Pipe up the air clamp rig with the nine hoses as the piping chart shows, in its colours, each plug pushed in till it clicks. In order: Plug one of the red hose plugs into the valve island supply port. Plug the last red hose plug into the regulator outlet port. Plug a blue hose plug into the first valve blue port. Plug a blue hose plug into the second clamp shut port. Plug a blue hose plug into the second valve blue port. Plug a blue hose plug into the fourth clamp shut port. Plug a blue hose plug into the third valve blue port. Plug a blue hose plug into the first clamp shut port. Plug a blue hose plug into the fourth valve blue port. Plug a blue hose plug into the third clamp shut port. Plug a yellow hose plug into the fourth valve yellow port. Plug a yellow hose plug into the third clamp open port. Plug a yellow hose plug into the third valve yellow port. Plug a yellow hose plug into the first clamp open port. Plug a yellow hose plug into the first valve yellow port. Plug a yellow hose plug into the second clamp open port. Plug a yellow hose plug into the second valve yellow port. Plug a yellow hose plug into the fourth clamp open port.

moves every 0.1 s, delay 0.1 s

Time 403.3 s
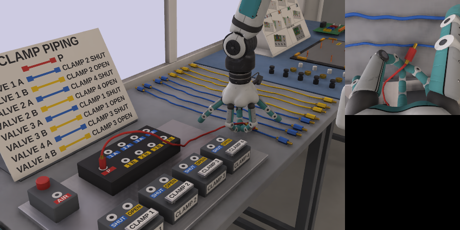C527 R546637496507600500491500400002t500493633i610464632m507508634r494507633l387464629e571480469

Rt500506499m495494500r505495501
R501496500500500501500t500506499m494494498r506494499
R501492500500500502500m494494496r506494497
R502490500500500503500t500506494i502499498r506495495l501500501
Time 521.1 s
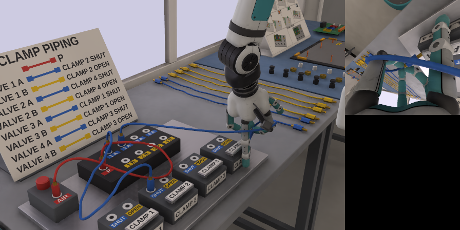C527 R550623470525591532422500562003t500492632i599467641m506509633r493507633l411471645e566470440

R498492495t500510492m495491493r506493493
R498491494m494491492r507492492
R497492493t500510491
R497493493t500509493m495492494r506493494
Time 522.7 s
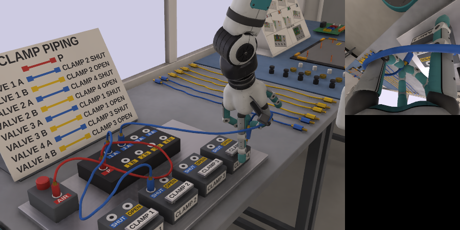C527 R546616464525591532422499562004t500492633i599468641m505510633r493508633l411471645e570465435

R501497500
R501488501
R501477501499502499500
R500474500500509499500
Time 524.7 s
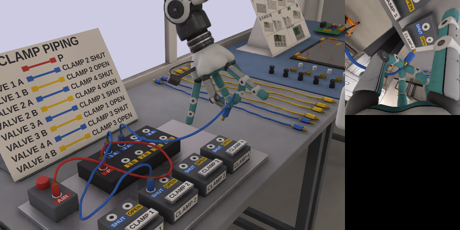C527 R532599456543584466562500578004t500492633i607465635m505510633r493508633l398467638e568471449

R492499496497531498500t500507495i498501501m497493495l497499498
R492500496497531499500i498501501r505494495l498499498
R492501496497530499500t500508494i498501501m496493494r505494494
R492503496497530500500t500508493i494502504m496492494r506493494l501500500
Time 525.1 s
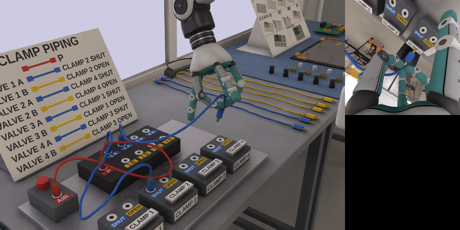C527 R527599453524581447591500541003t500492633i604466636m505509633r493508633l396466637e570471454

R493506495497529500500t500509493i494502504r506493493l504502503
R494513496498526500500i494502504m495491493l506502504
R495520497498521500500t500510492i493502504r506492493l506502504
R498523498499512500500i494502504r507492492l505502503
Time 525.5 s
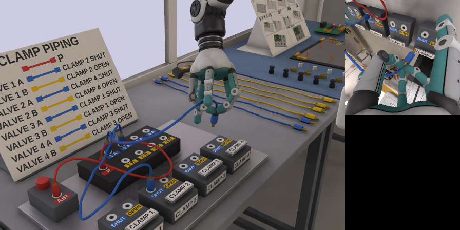C527 R523604451501579439600499500003t500492633i598468640m505509633r494508633l400468640e571472457

R500521500t500511491i494502503m495491492l505502503
R501514500t500509492i495502502m495492493r506493493l505502503
R501508500500500501500t500506495m497494496r504495495l505502503
R502503500t500505497i497501501m498495497r504496497l504501502
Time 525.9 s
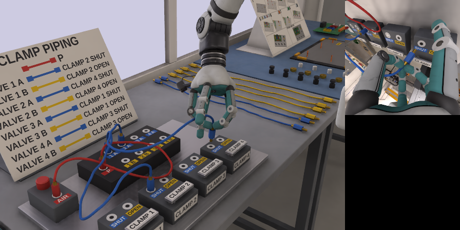C527 R522612451497579438600499494003t500492632i591471644m505509632r494508633l406470643e568476460

Rt500505496
Ri499500501r504496496l502500501
Rl502500501
hold
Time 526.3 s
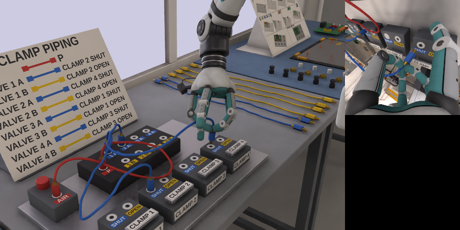C527 R522613451496579438600500494003t500492633i589471645m505509633r493508633l409470645e568476460

R501499501
R500502507
R500505512
R501506507
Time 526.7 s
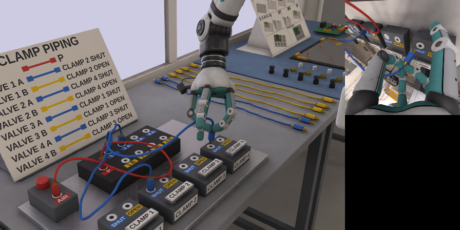C527 R521614453496579438600500494003t500492633i589471645m505509633r493508633l410471645e568478462

R503505499
R504503496501500500500
R504502496
R502502498
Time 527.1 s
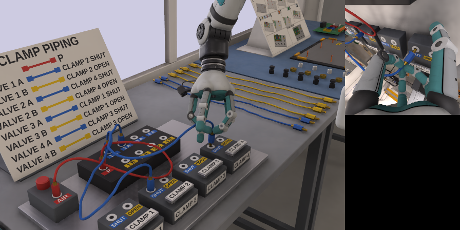C527 R522616453496579439600500494003t500492633i589471645m505509633r493508633l410471645e567479462

R501502500
R501502501
R501502502
R501502504t500506496
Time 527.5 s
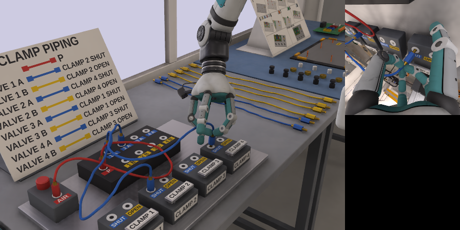C527 R522617453496579439600500494003t500492633i589471645m505509633r493508633l410471645e566479462

R500501506t500507495m497494496r505495495
R500500508t500508494m496493495r505494494
R500500508t500509493m496492494r506493494
R500501504t500510492m495491493r507492493
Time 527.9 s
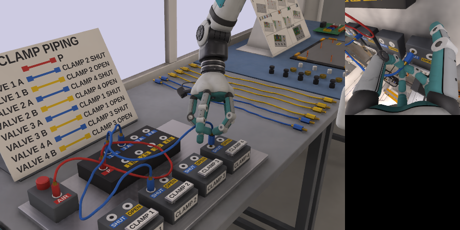C527 R522617456496579439600500494003t500492632i589471645m505510633r493508633l410471645e566480464

R501502501t500511491m495490492r507492492
hold
hold
hold
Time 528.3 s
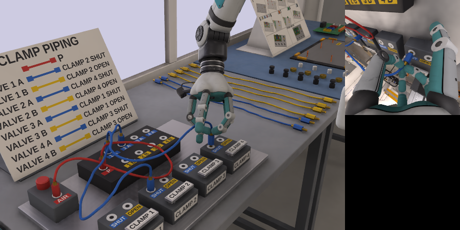C527 R522618456496579439600500494003t500492632i589471645m505510633r493508633l410471645e566481464

R501502500
R501504500
R501506501
R502507501
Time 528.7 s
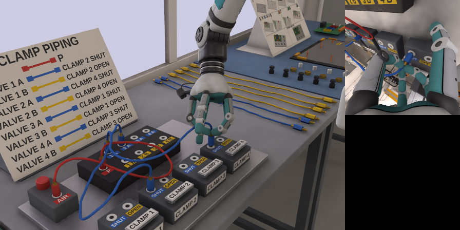C527 R521619456496579439600500494003t500492632i589471645m504510632r493508632l410471645e566482464

R502507500
R501508500
hold
hold
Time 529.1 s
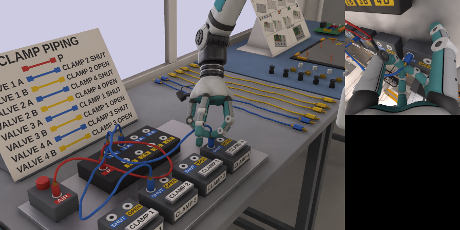C527 R521620456496579439600500494003t500493632i589471645m504510632r493508632l410471645e565483465

R502501500
R501498500t500510492i501500500m496490493
R501498500t500506495i506498497m498493495r505495495l494498497
Rt500497498i514495492m502499498r500501498l484495490
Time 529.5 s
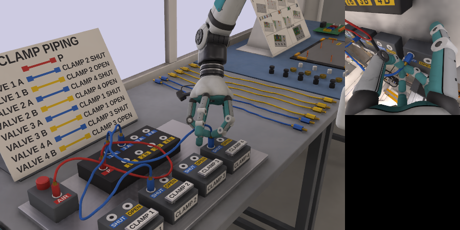C527 R521620456497579439600499494003t500492632i590471645m504510632r493508632l409470645e565482464

Rt500491500i522493485m505503500r497506500l483495489
Rt500491501m506504501l487496491
Rt500492502i510497492r498506501l490497492
Rt500497501i504499496r499502501l493498494
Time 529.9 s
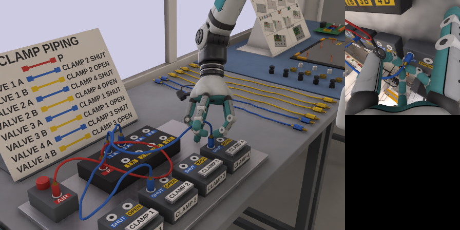C527 R521620456496579439600500494016t500483632i611464631m509513632r491513632l392465633e565482464

R502499500i502499498m502502501
Rt500501500m502501501
Rm502501501
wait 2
R502489503500501501500
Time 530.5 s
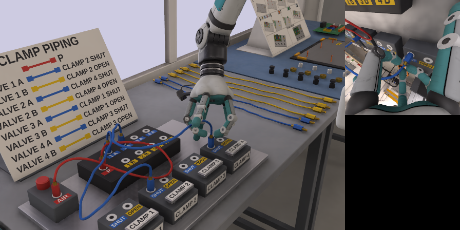C527 R521620456496579439600500494018t500483633i613463629m510514633r490514633l388464630e565482464

R503479507
R505474511m500500499
R507472515t500498500m500501500r499501500
R508469522t500495500m502504500r497504500
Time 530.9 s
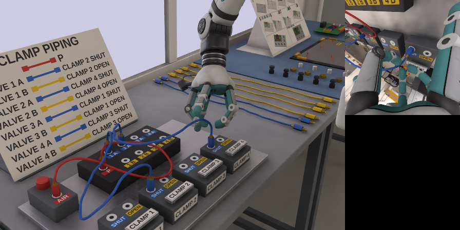C527 R523611459495579439600501493018t500483633i613463629m511514633r490514633l388464630e571475463

R509466527t500492500m504507500r495507500
R510463529t500491500m505508500r494508500
R510461530501499500500
R510457529507497499500
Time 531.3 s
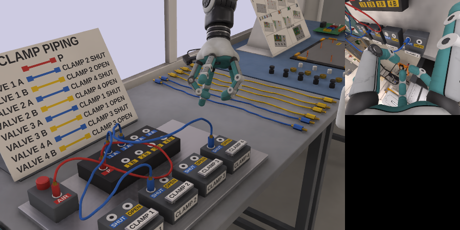C527 R526596471495579439600501493035t500474633i613463629m515521633r485520633l388464630e580469463

R510454526514494499500m501501500
R510455522520489500500
R512461519523484500500
R515476516519478501500
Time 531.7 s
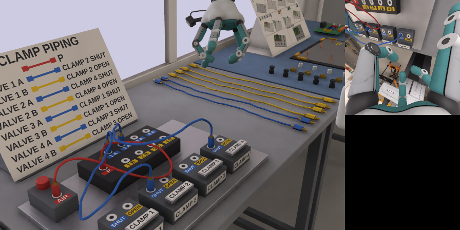C527 R530577483501591459600501505040t500472633i613463629m516523633r484522633l388464630e591458451

R518491513514473502500
R520502512509470503500
R522507510506469503500
R523511509505469502500
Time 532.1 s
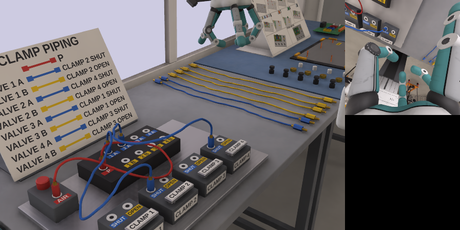C527 R538574490509597480589501545040t500472633i613463629m516523633r484522633l387464630e596455447

R523513508504468502500t500502500m499498500r501498500
R523514507502468502500t500506500m497495500r503495500
R522514507502469502500t500509500m495493500r505493500
R522514508502469502500t500505500m497496500r503496500
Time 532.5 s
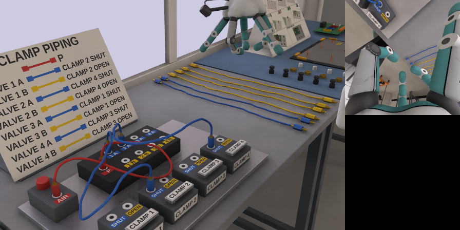C527 R548580494513599490557501582033t500476633i613463629m515520633r485520633l387464630e598454446

R523514508502469502500t500504500m497496500r504496500
R523514507501469503500t500500499m499499499r501499499
R522514507501468503500t500504497i498501502m497496497r503496497l501500501
R522514508501468503500t500502500i500501500m498498500r501498500l500500499
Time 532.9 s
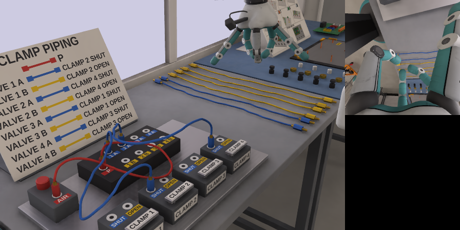C527 R557587498511599498512501599023t500480632i613463629m511516633r489516633l387464630e601453446

R523514507500469502500t500502499i499500500m499498499r501498499l501500500
R523514507500469502500t500505497i498501502m497496497r503496497l502501502
R522514507500469503500t500499501i501499499m500500501r500500501l497499497
R522514507499469503500t500502499i499500501m499498499r501498499l497499497
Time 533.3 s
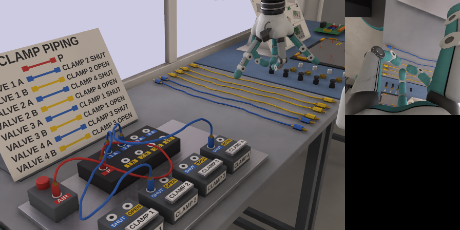C527 R567594501507600503465500593015t500485630i611464630m509512630r491512630l391465633e603453448

R522515507499468502500t500498503i501499499m501502502r499502502l496499496
R522515507499468502500i501500499l496499496
R521515507499469502500l497499497
R519516506499469501500
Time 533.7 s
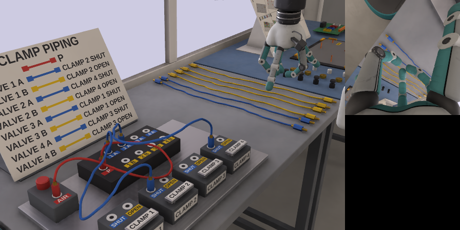C527 R576600505502600503425500566017t500483632i612463630m510513632r490513632l390465632e605455454

R517518505498468501500i502499498
R514519504498468501500
R512520503499468500500i503499497
R510521502500468500500i501500499
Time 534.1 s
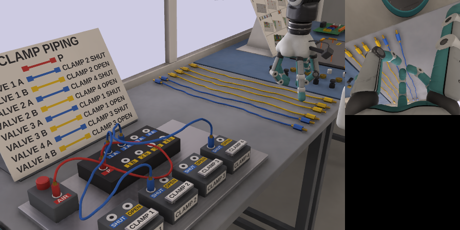C527 R582609507499600500403499523018t500483633i612463630m510514632r490514632l390465632e604459462

R507522501500468500500
R504524500500469500500i501500499
R503526499500469500500
R502526499501469500500
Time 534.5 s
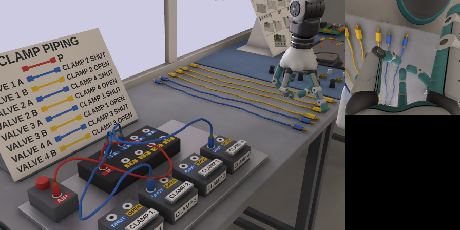C527 R585620508500600499403499475018t500483633i611464631m510514632r490514632l390465632e601465472

R501524499501471500500
R501518499500478500500
R501512499500485500500
R501507499501491501500
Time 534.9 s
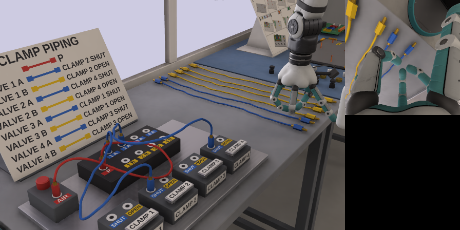C527 R585630508500600499420499440018t500483633i611464631m510514632r490514632l390465632e598471478

R500503499501495501500
R501501499500498500500
hold
R501500500500500500500
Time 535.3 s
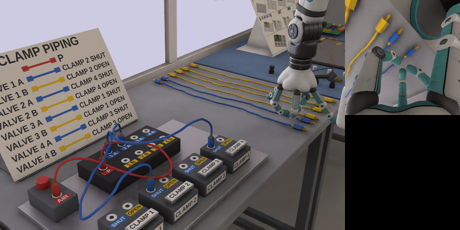C527 R585631508499600500425499434018t500483633i611464631m510514632r490514632l390465632e598472479

hold
R500500499500499500500
R499504498500496500500
R498509497500493500500
R498512496501492500500
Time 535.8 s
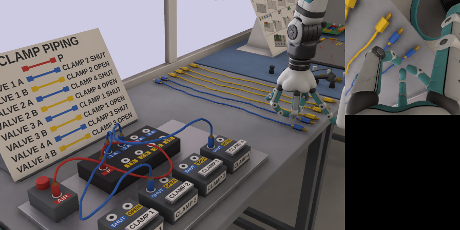C527 R585633507500600500427499431018t500483633i611464631m510514632r490514632l390465632e597473480

R498513496501492500500
R498512497500495500500
R499510498500498500500
R500506499
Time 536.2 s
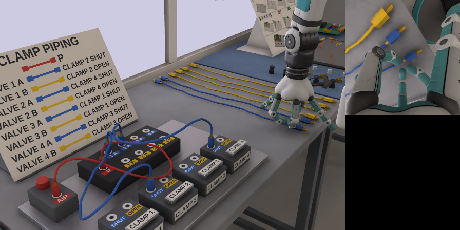C527 R583639506500600500434500425018t500483633i611464631m510514632r490514632l390465632e594478483

R501503499
R500501499
R500501499
R500502499
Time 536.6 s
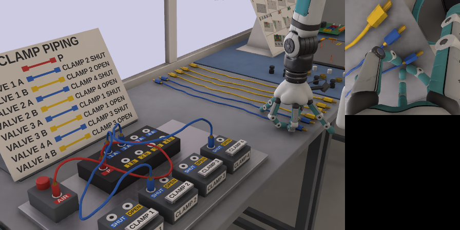C527 R583640506500600500434500424018t500483633i611464631m510514632r490514632l390465632e593479484

R501502500
R501501500
hold
Rt500501501m500499501r500499501
Rt500504501m498496501r502496501
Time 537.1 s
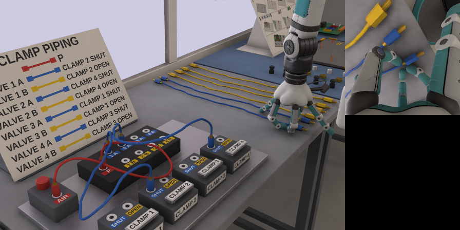C527 R583641506500600500434500424018t500484632i611464631m510514632r490514632l390465632e593479485

hold
R501501499t500505500m497496500r503496500
Rt500505500m497496500r503496500
Rt500505500m497496500r503496500
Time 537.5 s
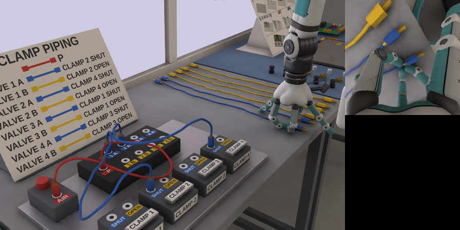C527 R583641506500600500434500424008t500489632i611464631m507510632r493510632l390465632e593479484

Rt500505500m497496500r503496500
Rt500500499m500501500r504495501
Rt500503498i501499499m498498498r502498498
Rt500508495i499500501m495494495r505495495l500500499
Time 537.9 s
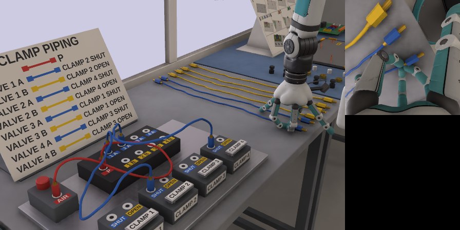C527 R583641506500600500434500424004t500490634i611464631m507509634r494507634l390465632e593479484

Rt500512491i496501503m493491492r507493492l503501502
Rt500512491i493502506m493490492r507492492l505501504
R501501499i494502505l505501504
R501498498t500511491i494502505m494491492l505501504
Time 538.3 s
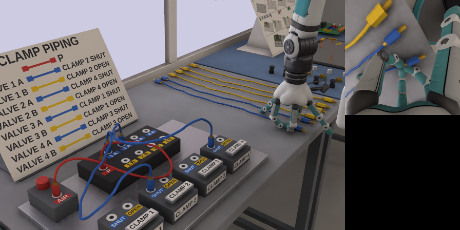C527 R583641506500600501434500424002t500492633i607465635m505508633r494507633l394466635e593479484

R501494498i494502505l505502504
R502491499l505502503
R501490500t500508494m496493495r506494495l504501503
R501489499t500505496i498501501m497495497r504496496
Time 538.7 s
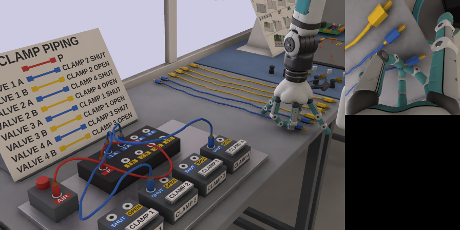C527 R583638506500600500434500424002t500492633i601467639m505508633r494507633l400468640e594476482

R501489499l504501502
R501491499i498501501l501501501
R500494500i496501502
R500496500i495502503l502501501
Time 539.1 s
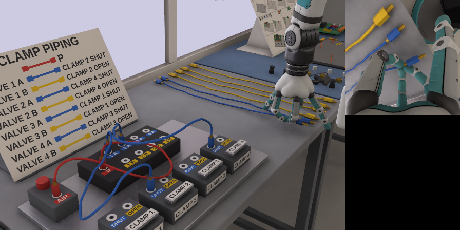C527 R583634506500600500434500424003t500491633i598468641m505508633r494507633l402468641e595474480

Rl500500499
Ri496501502
Rl502500501
R501498499500501500500l506502503
